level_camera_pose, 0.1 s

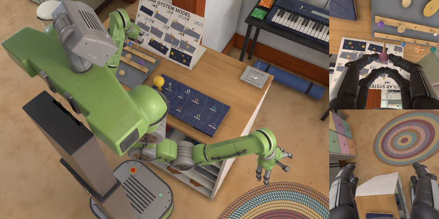R 398 1184 440, 42 91 -3, -68 29 -67, 126, tips 18 -74 147, 18 74 147, -18 74 147, -18 -74 147. L -178 1155 1137, 19 88 44, -92 -1 40, 17, tips 18 15 146, 18 -18 146, -18 -3 146, -18 7 146. Base. Camera 2260, -3 85 52, 100 3 0
R599796360542591497432529433126t500500500i500500500m500500500r500500500 L456789534519588544408499540017t500500500i500500500m500500500r500500500 B500500500

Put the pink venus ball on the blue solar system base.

L464785523524588542413500549003t500479489i500531485m500530480r500471482
